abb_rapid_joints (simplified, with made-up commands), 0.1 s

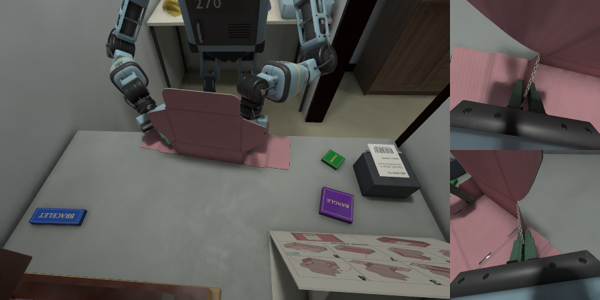R joints 32 37 -31 104 52 -40 -18, 517 -167 808, 59 57 -57, 70 -71 2, 2. L joints 58 20 -53 94 28 -87 44, 529 103 800, 33 -5 -94, -13 -99 1, 13. Torso joints 459. Base. Camera 980 89 1390, -60 -8 -80, -8 100 -4
T_ROB_R: MoveAbsJ [31.8,36.8,-31.3,103.7,51.6,-39.5,-18.4], v10, fine, tool0;
T_ROB_R: g_MoveTo 2.3;
T_ROB_L: MoveAbsJ [58.2,19.8,-53.3,93.7,28.5,-87.3,43.8], v10, fine, tool0;
T_ROB_L: g_MoveTo 12.7;
Set_torso [458.9];
Set_base [0.0,0.0,0.0];

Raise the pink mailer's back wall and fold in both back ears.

T_ROB_R: MoveAbsJ [32.0,36.5,-31.6,103.3,51.2,-40.1,-18.4], v40, fine, tool0;
T_ROB_R: g_MoveTo 0.0;
T_ROB_L: MoveAbsJ [59.1,18.7,-53.3,90.4,28.7,-85.7,42.3], v150, fine, tool0;
Set_base [-0.1,0.0,0.0];
